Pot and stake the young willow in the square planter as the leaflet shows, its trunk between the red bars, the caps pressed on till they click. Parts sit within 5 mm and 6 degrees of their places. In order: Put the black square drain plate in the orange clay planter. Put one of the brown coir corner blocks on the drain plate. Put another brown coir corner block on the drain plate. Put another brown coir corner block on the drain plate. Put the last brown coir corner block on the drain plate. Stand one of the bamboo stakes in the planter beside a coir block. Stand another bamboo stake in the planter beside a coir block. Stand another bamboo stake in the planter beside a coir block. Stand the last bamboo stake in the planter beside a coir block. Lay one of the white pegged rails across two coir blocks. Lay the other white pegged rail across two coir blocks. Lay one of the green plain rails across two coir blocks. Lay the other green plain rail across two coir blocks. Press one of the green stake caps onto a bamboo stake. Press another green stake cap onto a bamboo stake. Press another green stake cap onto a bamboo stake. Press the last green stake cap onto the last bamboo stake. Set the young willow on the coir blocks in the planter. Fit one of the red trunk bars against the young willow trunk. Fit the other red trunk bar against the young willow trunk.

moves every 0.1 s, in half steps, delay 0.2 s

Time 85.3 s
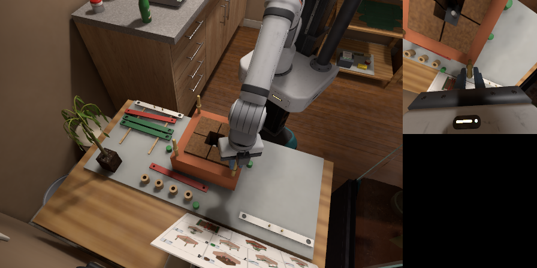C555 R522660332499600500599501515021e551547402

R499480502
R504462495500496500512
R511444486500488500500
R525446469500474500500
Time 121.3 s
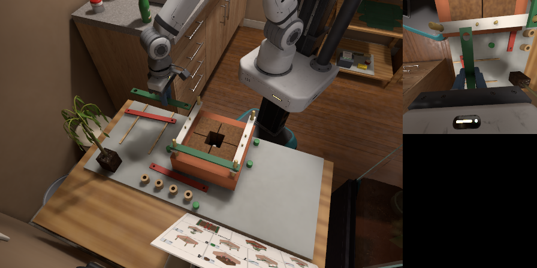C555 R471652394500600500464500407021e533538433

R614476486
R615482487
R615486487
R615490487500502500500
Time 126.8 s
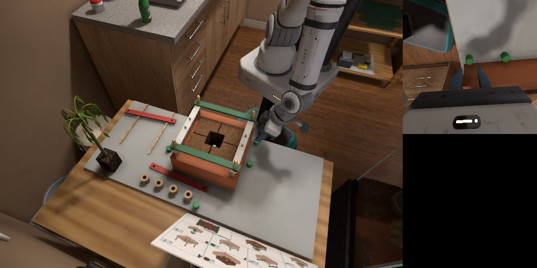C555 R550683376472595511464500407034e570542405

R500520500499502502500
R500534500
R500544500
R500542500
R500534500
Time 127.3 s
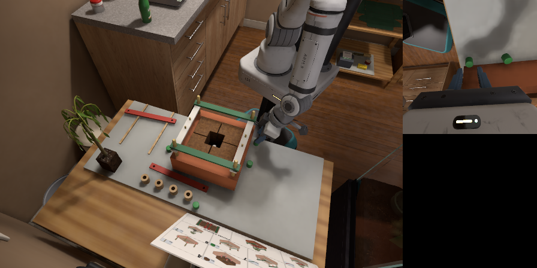C555 R550688376471595511463500407034e570546399

R502522501
R500516500
R500508500
hold
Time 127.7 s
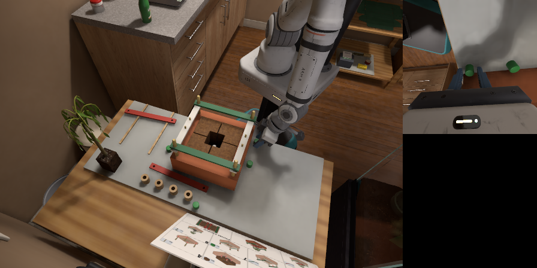C555 R550695376471595511463500407034e569550394

hold
R500500500500500500466
R500500500
hold
hold
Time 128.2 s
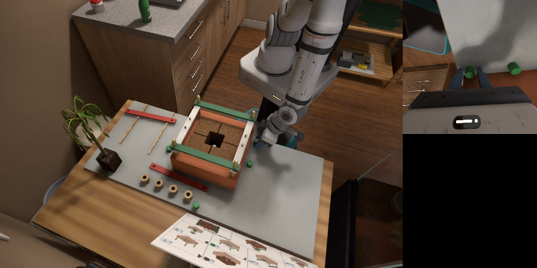C555 R550696376471595511463500407034e569550393

hold
hold
hold
hold
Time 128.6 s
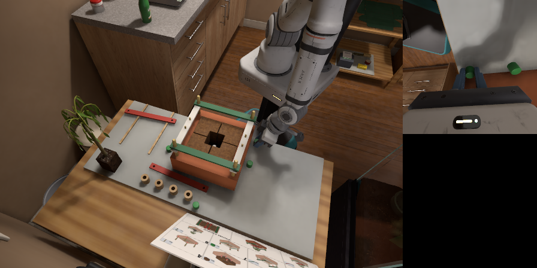C555 R550695376471595511463500407021e569550393

R500484500
R500464500
R499436502
R499414502
R499396502
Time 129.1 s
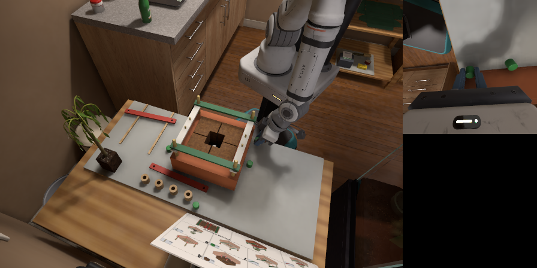C555 R550688376471595511463499407021e570545400

R498388503
R496386502
R493386502
R492388504
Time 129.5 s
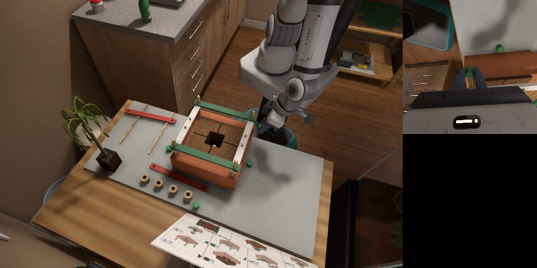C555 R550666376471595511463499407021e571533421

R485390506
R477406510
R467430512
R466470511
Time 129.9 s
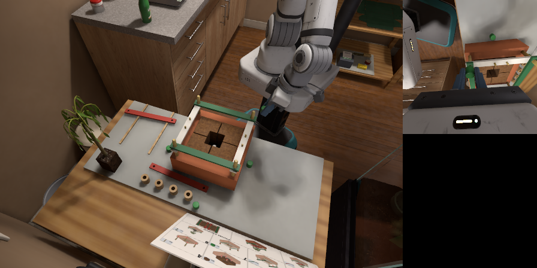C555 R547644378471595511463499407021e572527441

R468504511
R481524508
R493524502
R500514500
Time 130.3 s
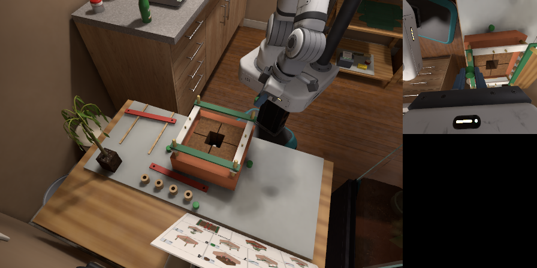C555 R541642380471595511463500407021e571527443

R500506500
hold
hold
hold
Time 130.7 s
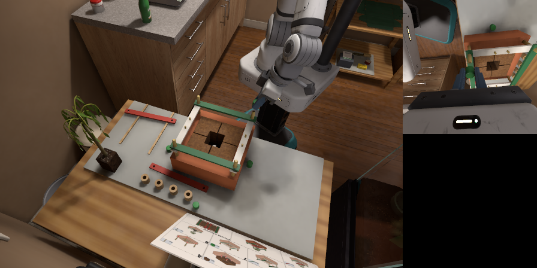C555 R541644380471595511463500407021e571527442

R498510499
R498522499
R498528499
R500528500500498500500
R500522503
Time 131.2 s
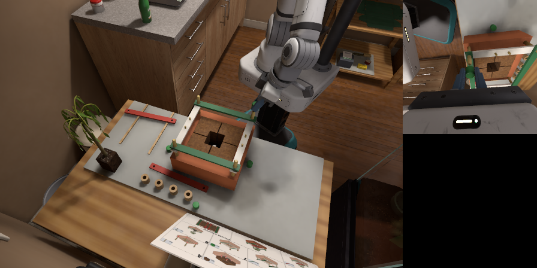C555 R541648380471595511463500407021e570528439

R500518500
R500516500
R500516500
R500516500
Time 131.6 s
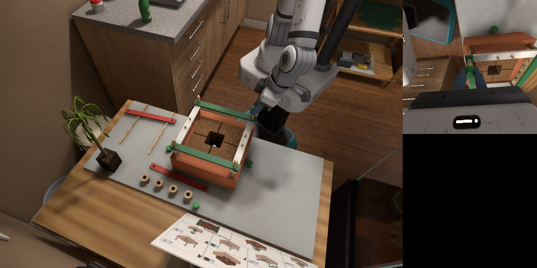C555 R541652380471595511463500407021e569528435

R500516500
R500516500
R500520500
hold
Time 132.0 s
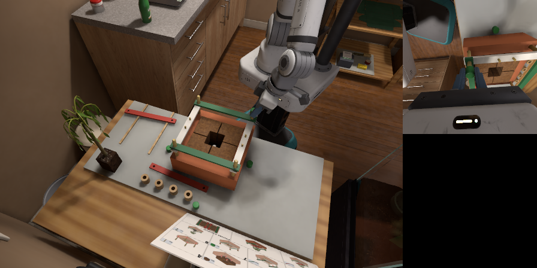C555 R541654380470595511463499407021e569529433

hold
R499512502
hold
R499510502
R499502502
R499494502501500498510
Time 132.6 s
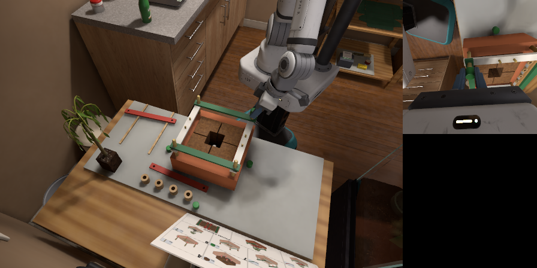C555 R541655380470595511463499407021e569529433

R500494500501500498509
hold
R500498500
R500496500
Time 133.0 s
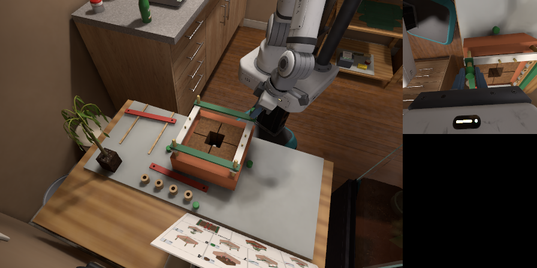C555 R541654380471595512463500407030e569529433

R503486500
R504472498499500502504
R505458494
R504456485500500500500
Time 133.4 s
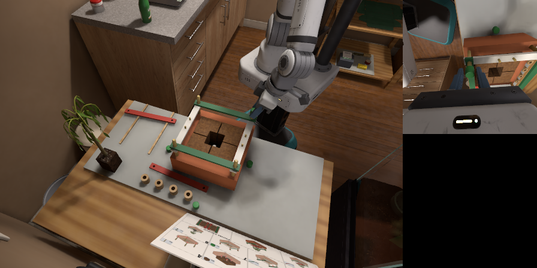C555 R541653380471595512463500407030e570528436

R500476459
R498502429
R497528411
R498548409
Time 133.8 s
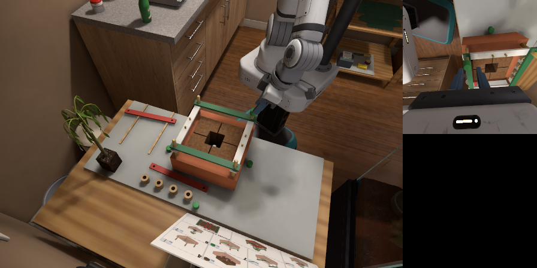C555 R541646374471595511463500407034e570529433

R500570423
R499588440
R498600460
R499602476
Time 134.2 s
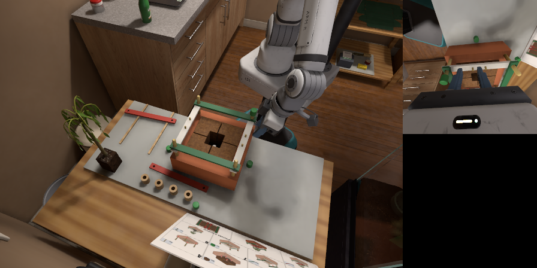C555 R541657357471595512463500407034e567537412

R500592487
R502576494
R501552498
R500532500
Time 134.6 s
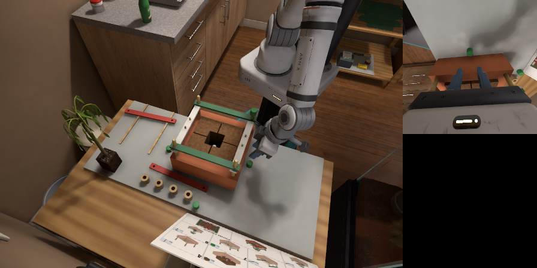C555 R540677352471595512463500407034e565547398

R500514500
hold
hold
hold
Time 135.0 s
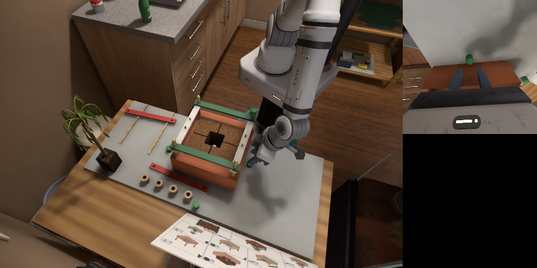C555 R541683352471595511463500407034e565549395

hold
R500510500
R500520500
R500534500
R501542498498500499500
R502542501
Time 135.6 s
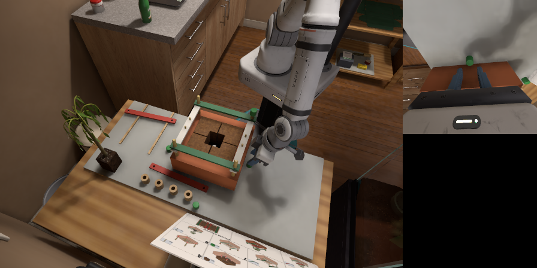C555 R541686352471595511463500407034e565552392

R500534500
R500524500
R500516500
R500510500
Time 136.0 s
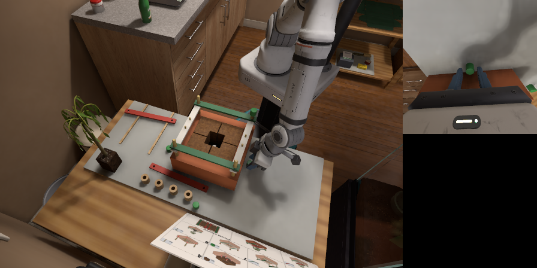C555 R541694352471595511463500407034e564556387

hold
hold
R502498501500500500466
hold
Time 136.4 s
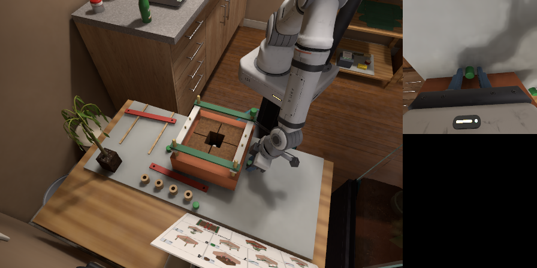C555 R541696352471595511463500407034e564557387

hold
hold
hold
hold
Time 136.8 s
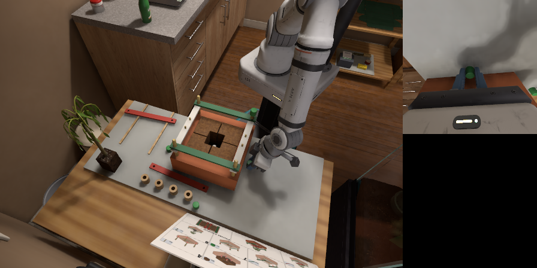C555 R541695352471595511463500407022e564557387

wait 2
R500484500
R500466500
R498436499
R497412498
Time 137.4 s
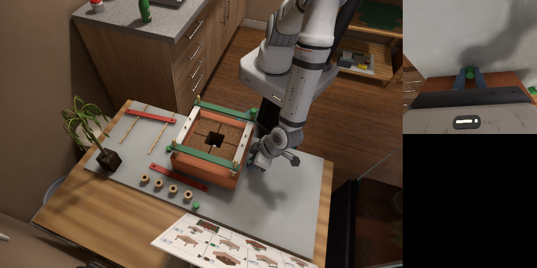C555 R541692352471595511463500407021e564555389

R494394495
R491388493
R487388487
R482390481
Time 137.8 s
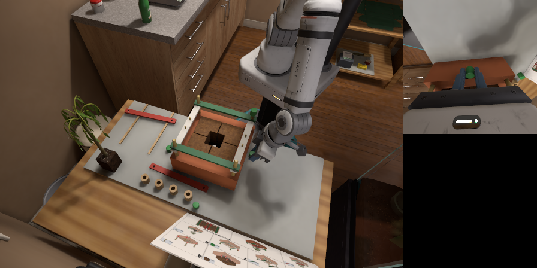C555 R540672351471595510463499407021e565544402

R472394470
R464402461
R453418450
R444436442
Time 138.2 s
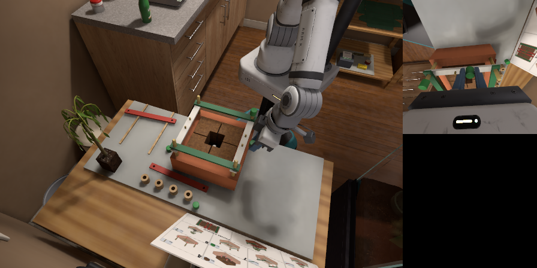C555 R534650345472595511463499407021e565538411

R445466444
R455494454
R474512472
R490518487
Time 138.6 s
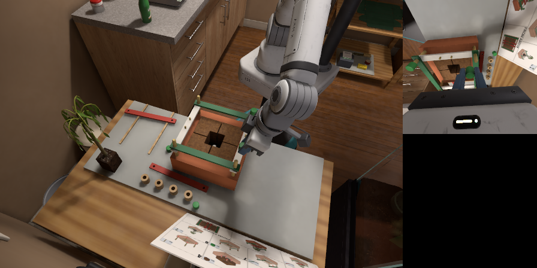C555 R524641334472595511463500407021e561541407

R498514496
R500506500
hold
hold
